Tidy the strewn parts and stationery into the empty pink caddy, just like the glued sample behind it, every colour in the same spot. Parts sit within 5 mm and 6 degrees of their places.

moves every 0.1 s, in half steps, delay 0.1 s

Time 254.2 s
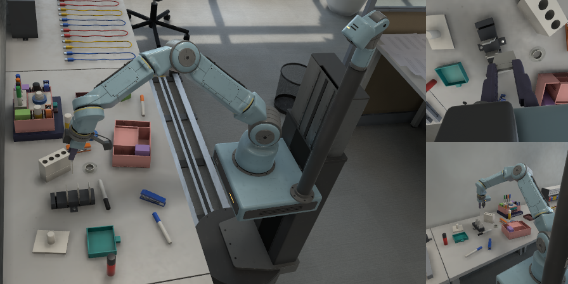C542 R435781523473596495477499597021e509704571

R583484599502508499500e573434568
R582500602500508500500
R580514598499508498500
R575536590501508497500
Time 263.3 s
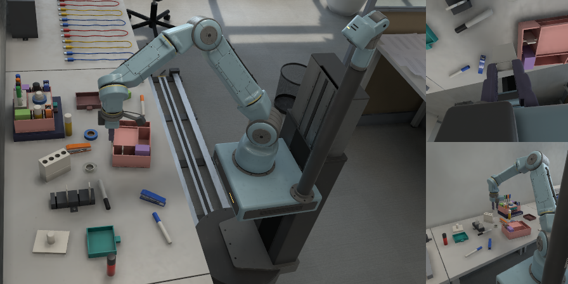C542 R464777547499600501482499598021e526689585

R563534586499506498500
R555552574500506500500
R535556549500506500500
R519544523
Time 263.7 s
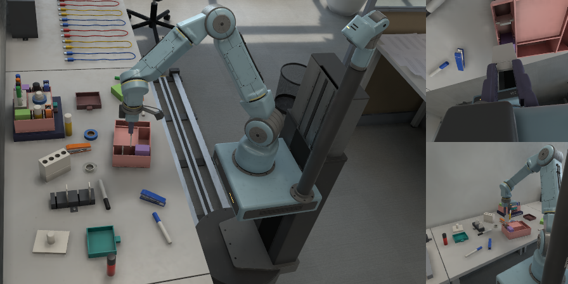C542 R476786562499600500487500599021e533685593

R504526507502502499500
hold
R499500498
hold
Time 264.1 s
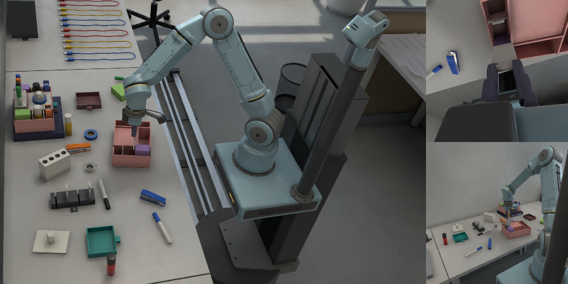C542 R477790563500600500487500599021e532686593

hold
hold
R500514500498500501500
R500528500499500503500
R500528500
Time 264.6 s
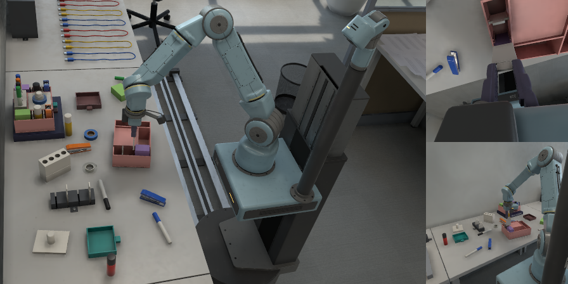C542 R477791563500600500487500599021e531686593

R500524500
R501536502e478518507
R500552500
R500560500
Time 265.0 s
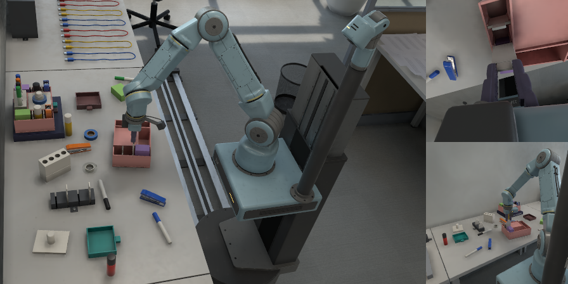C542 R477799563499600500487500599021e525691594

R500558500
R500540500
R500520500
R500508500
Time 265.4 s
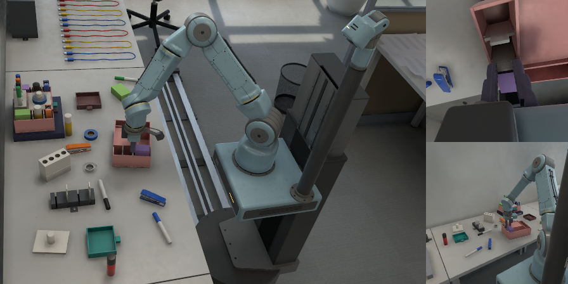C542 R477810563499600500487500599021e520695593

hold
hold
R500504500500500500510
R500504500500500500506
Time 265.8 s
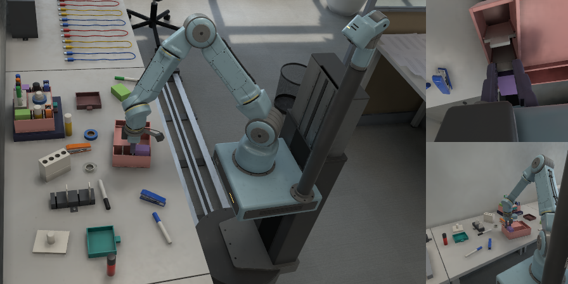C542 R477810563499600500487500599021e520695592

hold
hold
hold
hold
R500484500500500500515
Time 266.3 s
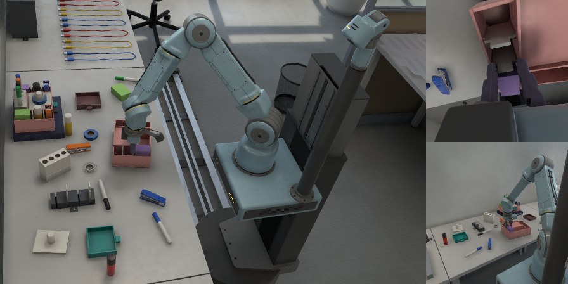C542 R477810563499600500487500599027e520695592

R497466492
R481454469500496500500
R460450443500494500500
R440454419499492498500
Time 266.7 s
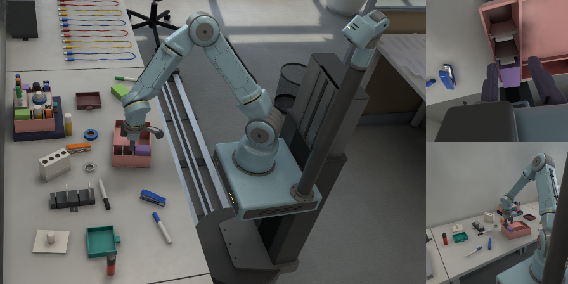C542 R474803558499600500486499599042e521693589

R426462405499492498500e459532457
R419472397500492500500e448544447
R420478399500492500500
R418484398500490500500
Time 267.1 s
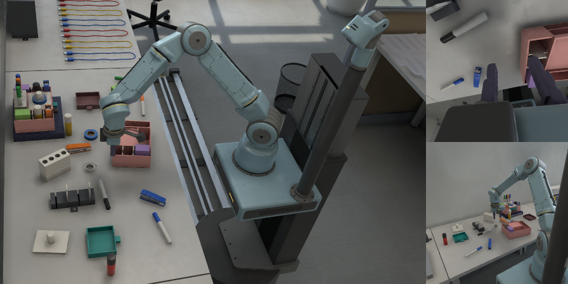C542 R458795538499600500480499598042e511702578

R415490398500490500500
R422498405500492500500
R430502414500494500500
R443512434500494500500
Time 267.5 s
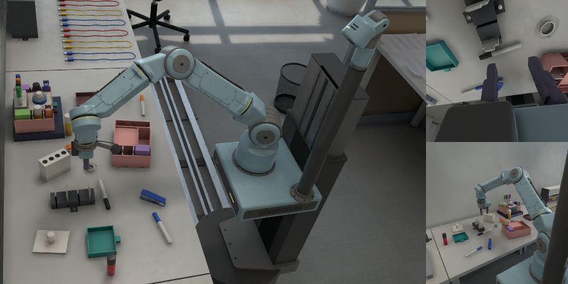C542 R442793519500600501474499597042e503713564

R457522454498494501500
R472524475
hold
hold
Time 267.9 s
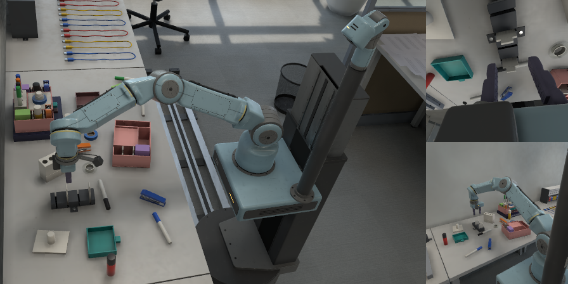C542 R432797508500600500470500595042e498727552

R501500502500500500500
hold
R500500500
R499512503
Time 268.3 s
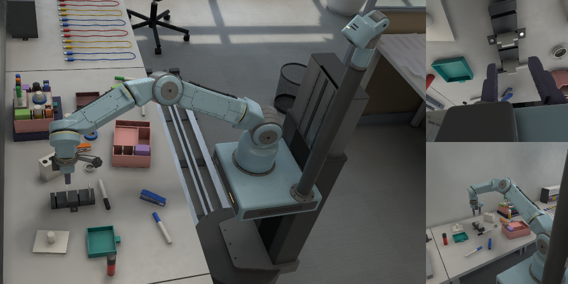C542 R432797508500600500470500595042e498727552

R497536507
R495552510
R495554508e487530510
R499542506
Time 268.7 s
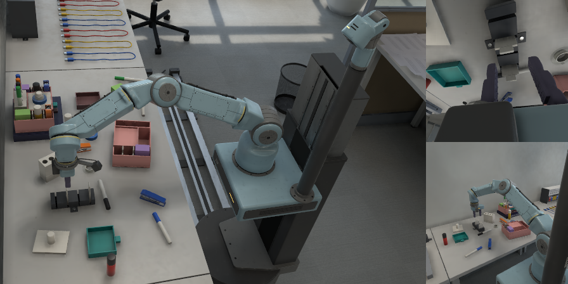C542 R432804509500600500470500595042e496729553

R499526503
R499510503
hold
hold
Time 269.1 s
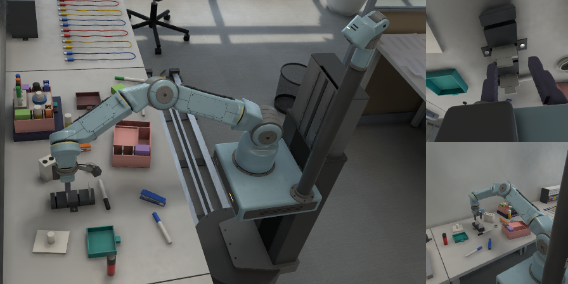C542 R432810510500600500470500595042e495733554

hold
R499500498500500500460
R500500500500500500460
R502500499500500500460
hold
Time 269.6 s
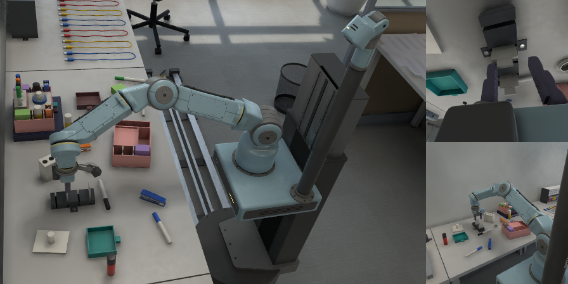C542 R432810510500600500470500595042e495733554

hold
R500500500500500500465
hold
hold
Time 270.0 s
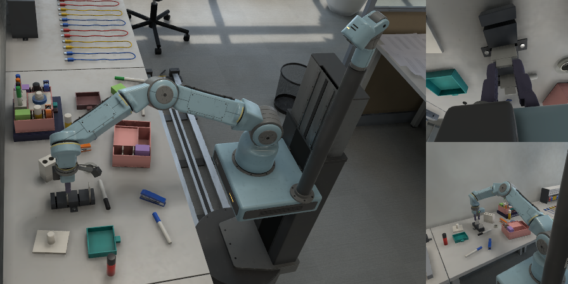C542 R432810510500600500470500595021e495733554

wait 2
R500486500
R499468498
R499454498
R502448503
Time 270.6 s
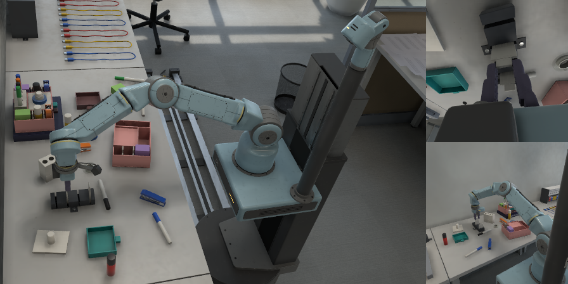C542 R431806510500600500470500595021e496730553

R512446530500502500500
R523450563500506500500
R534460592500506500500
R541468607500506500500e532430593
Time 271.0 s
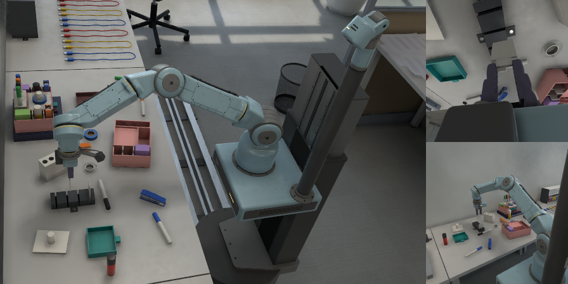C542 R435795519500600500473500596021e501717564

R544474616499506498500
R542478617499506498500
R542482617502506499500
R542486617502506499500
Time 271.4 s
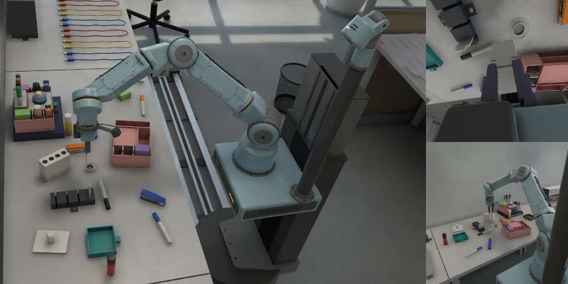C542 R443790541500600500477500597021e508707579

R542490617500506500500
R544492619500506500500e552466572
R544494619500506500500e551472570
R542498617499506498500e551476563
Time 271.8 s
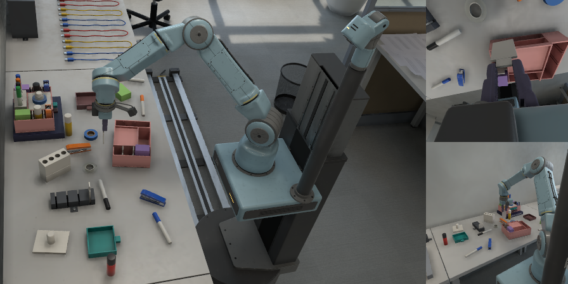C542 R454787570500600500482500598021e522696599

R543502615500506500500e548480558
R541510611500506500500
R530518583500506500500
R520524551
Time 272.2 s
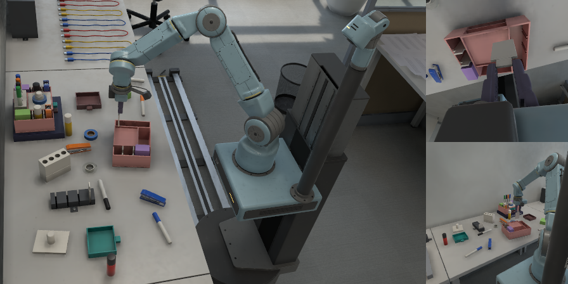C542 R463788594500600499486501599021e531693610

R508516521502502499500
hold
hold
hold
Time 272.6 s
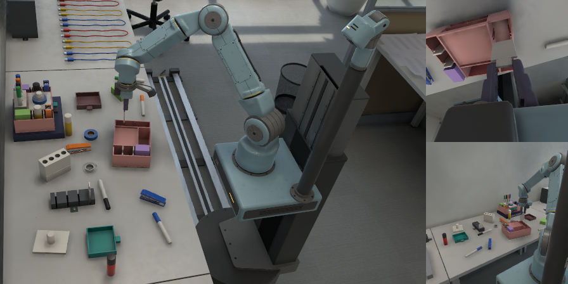C542 R465791598500600500488500599021e531693611

R500508500498500501500
R500518500
R501520502
R500522500500502500500
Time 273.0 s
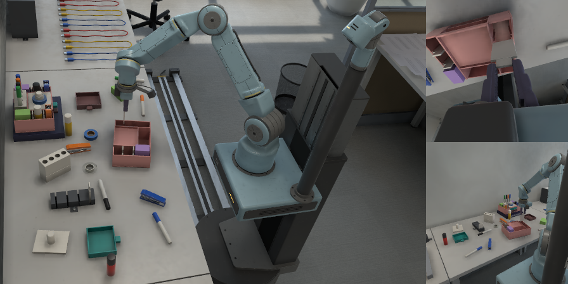C542 R465794598500600499488501599021e530695612

R500536500
R500554500
R498560501
R498556501
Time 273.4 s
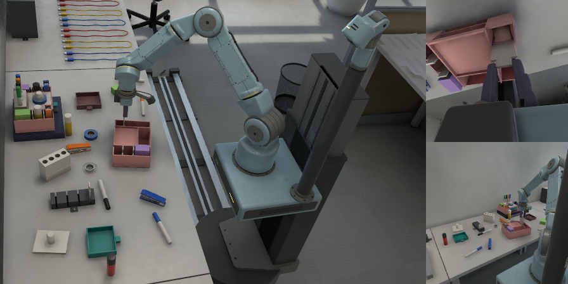C542 R465803598500600499489501599021e525699613

R500540500
R500524500e491514508
hold
R500502500
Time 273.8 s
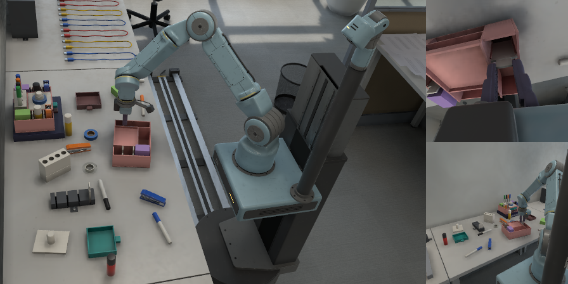C542 R465810598500600499488501599021e522703614

hold
hold
R500500500500500500510
R500500500500500500506
hold
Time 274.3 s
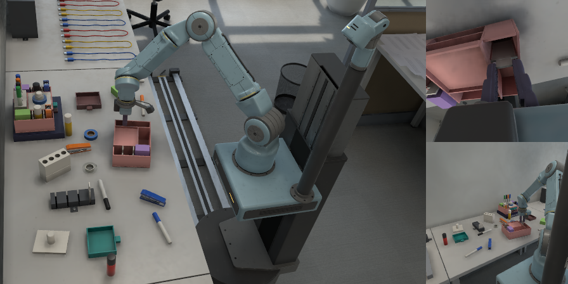C542 R465810598500600499488501599028e522703614

hold
hold
hold
R499484498500500500540
R498468501500502500540
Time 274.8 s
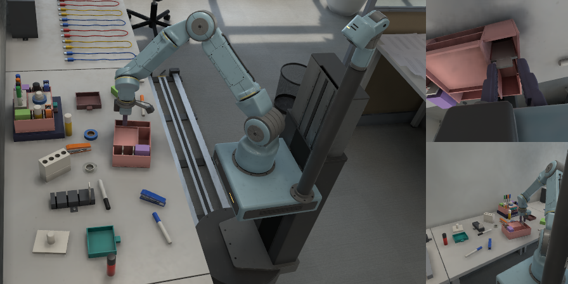C542 R465810598500600499488501599027e523702614

R494462520502516503540
R487464548506530506537
R481478575506540506500
R476492593505546508500
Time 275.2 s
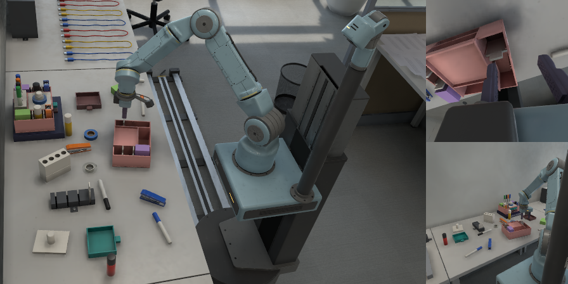C542 R463802605497600502504498600068e527698614

R475504603505546508500e500516526
R475510603506546510500e496524528
R475518603505546511500e492528529
R476524602505546511500e487532529
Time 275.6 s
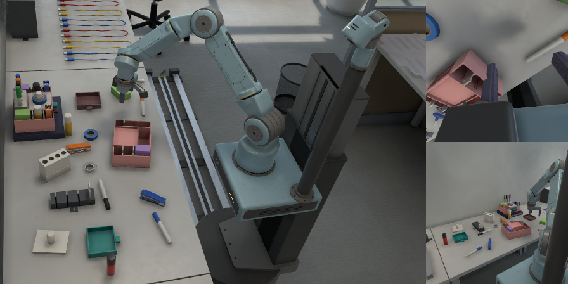C542 R458803624493599507534496594071e526701618

R479530598505544511500
R479538591503542512500
R485538563502534511500
R492532536501524506500
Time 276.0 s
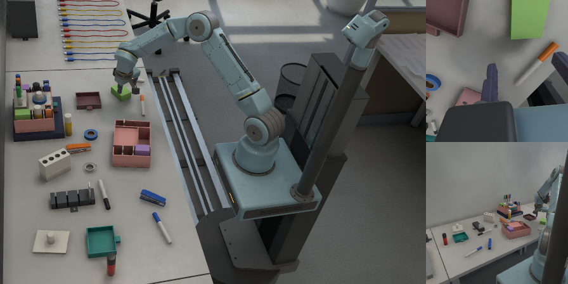C542 R453811648487598513566499575071e522711625

R496516512502510503500
hold
R501500502500500500500
R500500500
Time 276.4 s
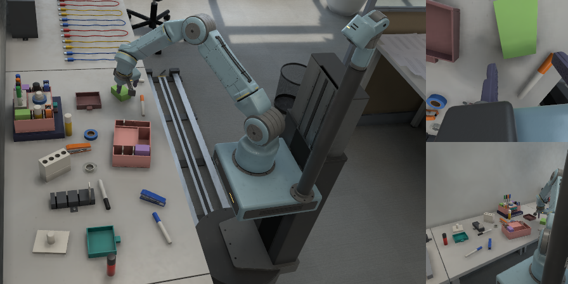C542 R453814650486598515572499570071e521713625

hold
hold
hold
R501524506
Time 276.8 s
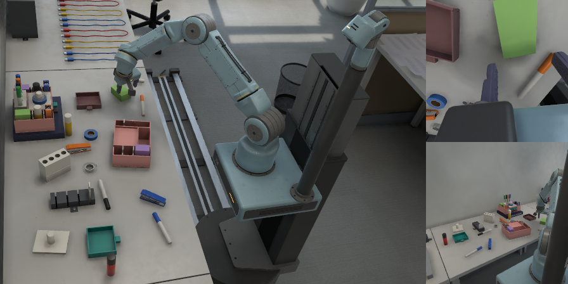C542 R453814650486598515572500570071e521713625

R501548513
R501556513
R499548510
R500534507
